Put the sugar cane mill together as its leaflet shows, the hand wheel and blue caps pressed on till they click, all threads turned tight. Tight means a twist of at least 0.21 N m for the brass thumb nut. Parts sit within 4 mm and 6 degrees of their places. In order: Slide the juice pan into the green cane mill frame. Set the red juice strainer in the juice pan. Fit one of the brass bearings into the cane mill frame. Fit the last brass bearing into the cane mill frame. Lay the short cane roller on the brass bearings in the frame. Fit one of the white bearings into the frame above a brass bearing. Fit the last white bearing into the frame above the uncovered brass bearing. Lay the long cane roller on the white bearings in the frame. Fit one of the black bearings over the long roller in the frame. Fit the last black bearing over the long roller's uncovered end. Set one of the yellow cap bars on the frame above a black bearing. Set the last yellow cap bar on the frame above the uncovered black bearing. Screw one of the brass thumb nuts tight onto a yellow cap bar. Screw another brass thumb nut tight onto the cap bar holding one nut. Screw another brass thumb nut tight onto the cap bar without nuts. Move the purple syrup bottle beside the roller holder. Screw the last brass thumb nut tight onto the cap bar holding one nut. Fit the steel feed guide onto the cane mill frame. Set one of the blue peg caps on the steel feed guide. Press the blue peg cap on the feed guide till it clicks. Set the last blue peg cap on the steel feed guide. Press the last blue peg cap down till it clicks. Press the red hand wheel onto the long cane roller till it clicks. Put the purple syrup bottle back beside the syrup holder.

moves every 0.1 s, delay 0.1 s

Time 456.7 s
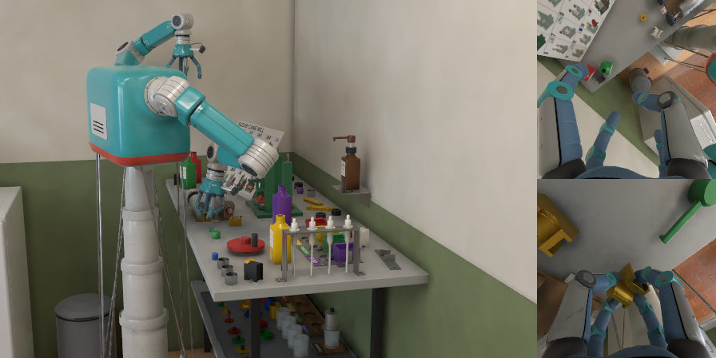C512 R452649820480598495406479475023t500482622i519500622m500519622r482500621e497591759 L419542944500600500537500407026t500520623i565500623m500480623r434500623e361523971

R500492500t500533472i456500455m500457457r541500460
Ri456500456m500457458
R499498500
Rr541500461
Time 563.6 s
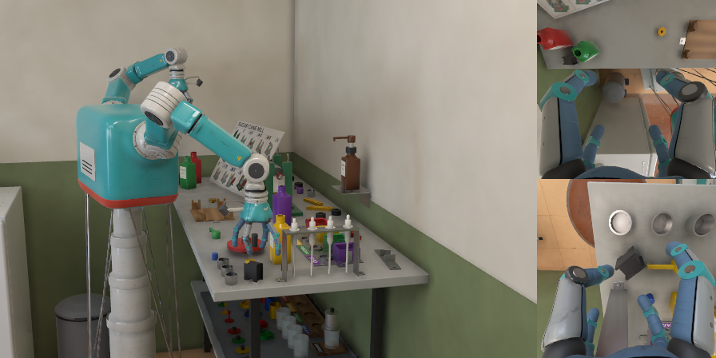C512 R497640692500600500551500586046t500470623i566500623m500530623r434500623e436546698 L411575937501600500585499447094t500554623i554500623m500446623r446500623e349549964

L490499506
L497499502500500501500
hold
hold
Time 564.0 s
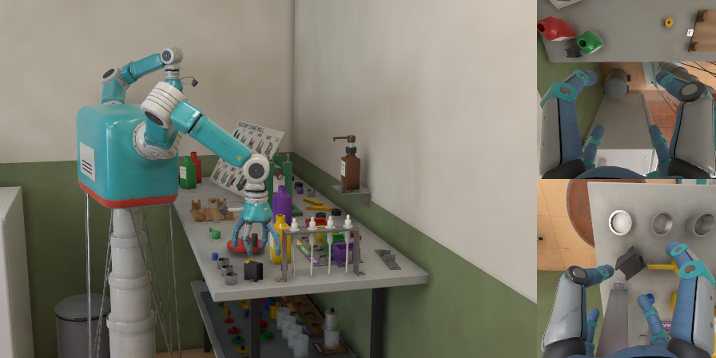C512 R497640692500600500551500586046t500470623i566500623m500530623r434500623e437546698 L409575939500600500585500447094t500554623i554500623m500446623r446500623e347549963

hold
hold
R498502501500502500500
R497506502500503500500
R497511503500504500500
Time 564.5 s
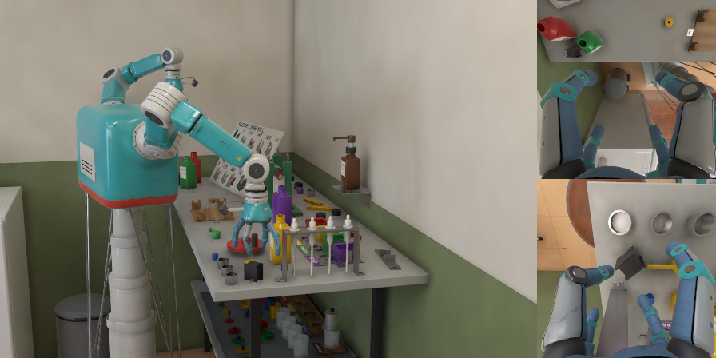C512 R496641692500600500552500585046t500470623i566500623m500530623r434500623e437546698 L409575939500600500585500447094t500554623i554500623m500446623r446500623e347549963

R497515502500505500500
R497518501
R499518500
R500514500500501500500
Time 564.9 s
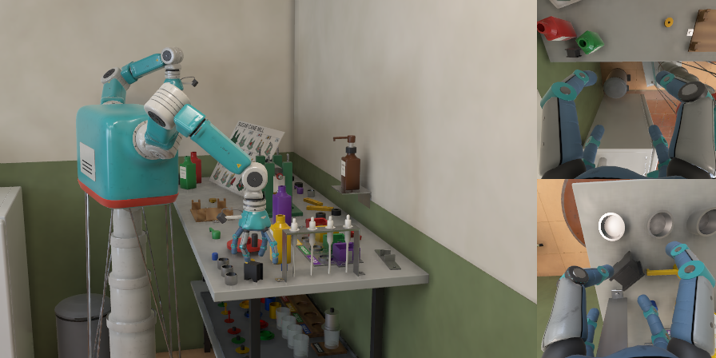C512 R495649693500600500556500583046t500470623i566500623m500530623r434500623e441547698 L409575939500600500585500447094t500554623i554500623m500446623r446500623e347549963

R500510500
R499505500
hold
hold
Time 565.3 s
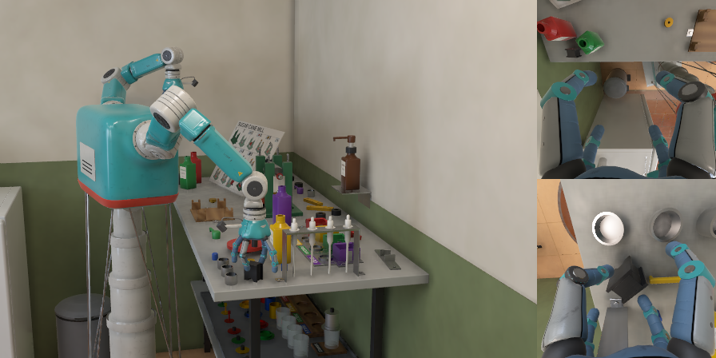C512 R495652693500600500557500582046t500470623i566500623m500530623r434500623e443548698 L409575939500600500585500447094t500554623i554500623m500446623r446500623e347549963

hold
Rt500511500m500490502
hold
Rm500490502
Rm500487499
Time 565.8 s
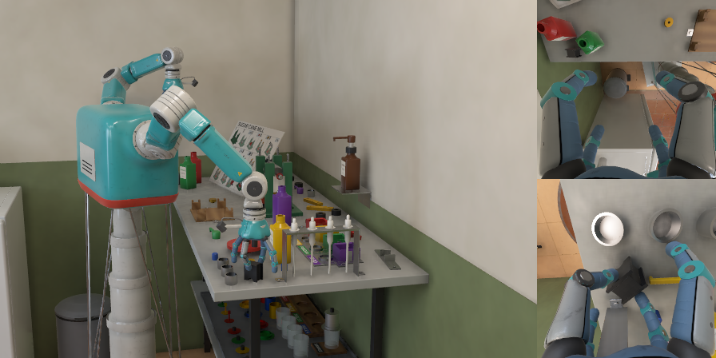C512 R495652693500600500557500582029t500480623i566500623m500522626r434500623e443548698 L409575939500600500585500447094t500554623i554500623m500446623r446500623e347549963

Rt500502500m500486498
Rt500503499m500486497
Rt500505499m500485496
Rt500509497m500484495
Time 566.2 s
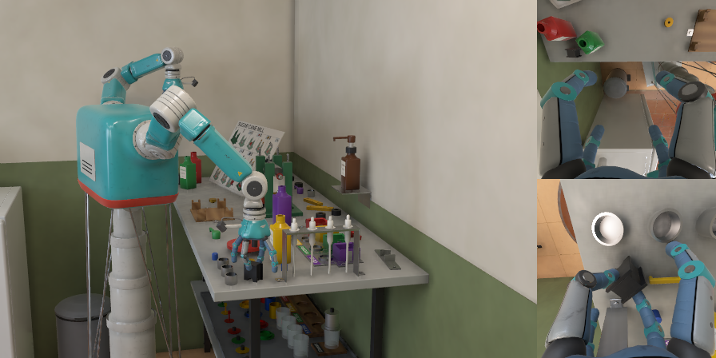C512 R495651693500600500557500582025t500478625i566500623m500517627r434500623e442548698 L409575939500600500585500447094t500554623i554500623m500446623r446500623e347549963

Rt500512496
Rt500515494
Rt500517492
hold
R500499500
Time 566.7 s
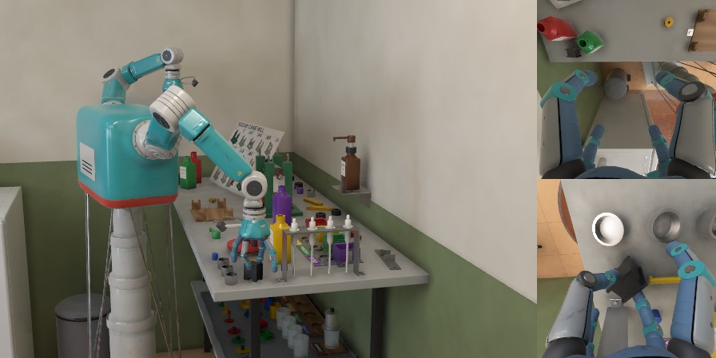C512 R495651693500600500557500582024t500481624i566500623m500519628r434500623e442548698 L409575939500600500585500447094t500554623i554500623m500446623r446500623e347549963

R500496500
R500491500
R500484500
R500479500e487497499
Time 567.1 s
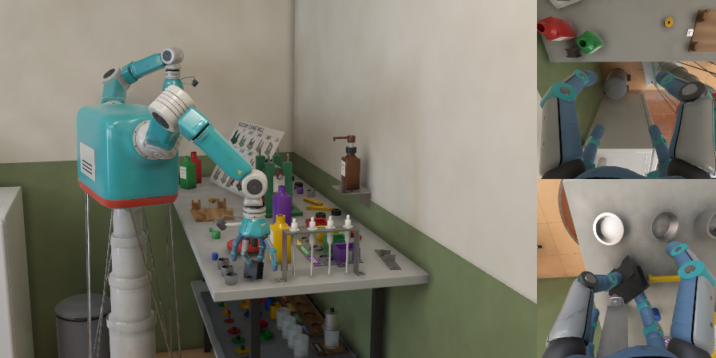C512 R495649693500600500557500582024t500484622i566500623m500521629r434500623e440547698 L409575939500600500585500447094t500554623i554500623m500446623r446500623e347549963

R500481499
R500486499
R499492500
hold
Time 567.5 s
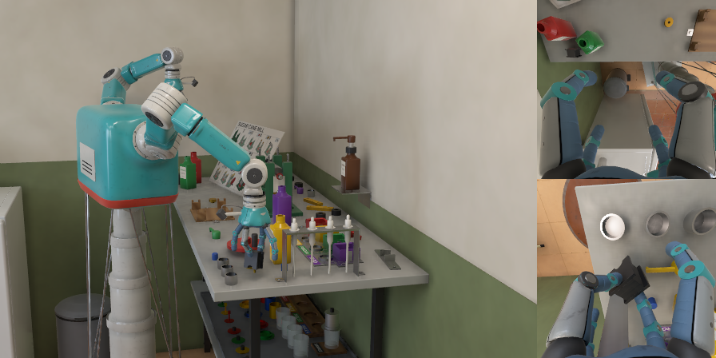C512 R495642693500600500557500582024t500484622i566500623m500521629r434500623e436546698 L409575939500600500585500447094t500554623i554500623m500446623r446500623e347549963

R500499500
hold
hold
hold
R499489500
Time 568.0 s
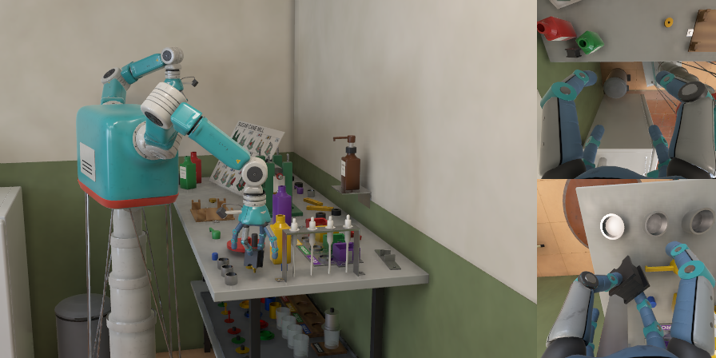C512 R495642693500600500557500582024t500484622i566500623m500521629r434500623e437546698 L409575939500600500585500447094t500554623i554500623m500446623r446500623e347549963

R500477500
R500460500
R500447500
R500439500
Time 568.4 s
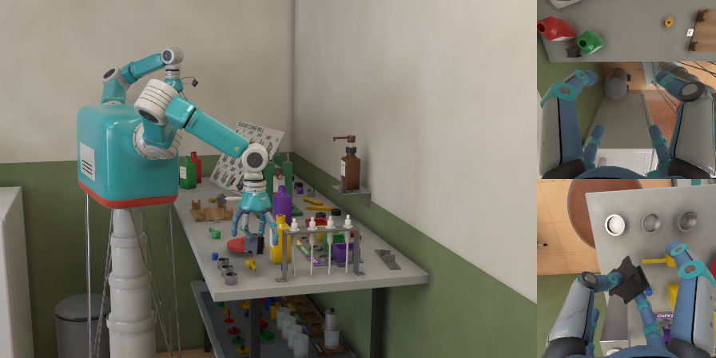C512 R496627693500600500557500582024t500484622i566500623m500521629r434500623e430543699 L409575939500600500585500447094t500554623i554500623m500446623r446500623e347549963

R500437500
R500437500
R500438501
R500443506500502500500
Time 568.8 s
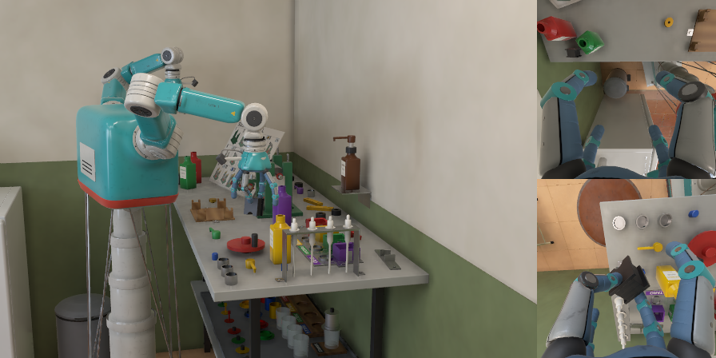C512 R495600693500600500557500582024t500484622i566500623m500521629r434500623e424539701 L409575939500600500585500447094t500554623i554500623m500446623r446500623e347549963

R501452515499506500500
R503468532499513500500e502495503
R505483548499519500500
R507494558499523499500e511496502
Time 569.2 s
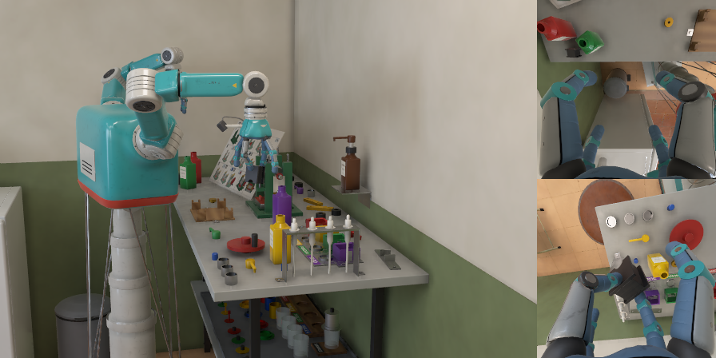C512 R497585706500600499571501571024t500484622i566500623m500522629r434500623e424536703 L409575939500600500585500447094t500554623i554500623m500446623r446500623e347549963

R507498562498524499500e517502499
R506499563498525499500e524503500
R506499563499526498500e531502502
R507500563499526498500
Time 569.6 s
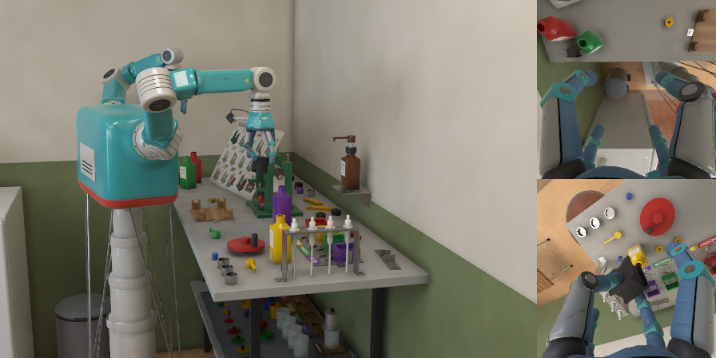C512 R499585734501600496591501541024t500484622i566500623m500522629r434500623e435537703 L409575939500600500585500447094t500554623i554500623m500446623r446500623e347549963

R507500562499525498500
R506500556500523498500
R505499549500520498500
R505498546500520498500e571552515
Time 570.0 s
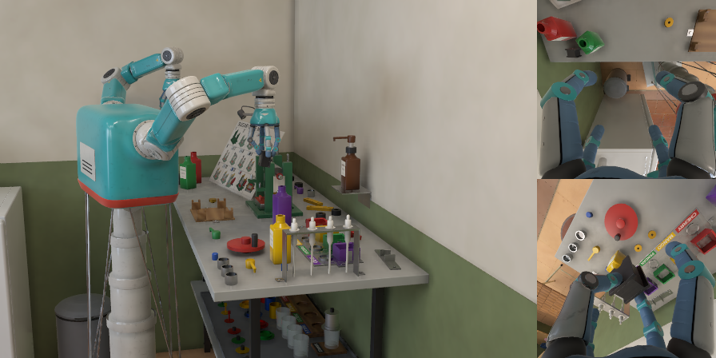C512 R502585760501600494600499505024t500484622i566500623m500522629r434500623e459547705 L409575939500600500585500447094t500554623i554500623m500446623r446500623e347549963

R506499551500521498500e572547531
R506498559499522497500e564527545
R506498563499524497500e550506551
R505498564499525497500e539494553
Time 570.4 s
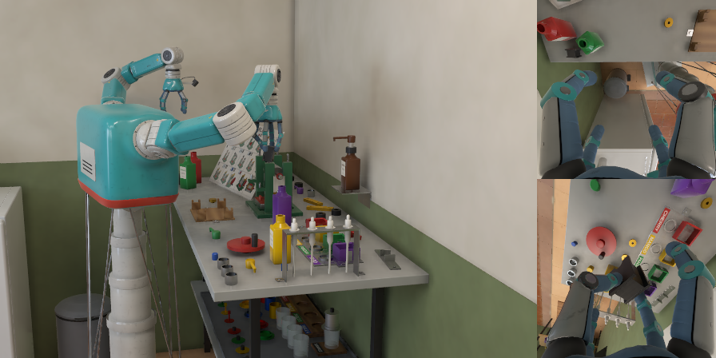C512 R505585782502600492597496476024t500484622i566500623m500522629r434500623e486560722 L409575939500600500585500447094t500554623i554500623m500446623r446500623e347549963

R505499564500526497500e530485555
R506499564500526497500e521476556
R506498564499526496500e513470556
R505498564499525496500e506467558
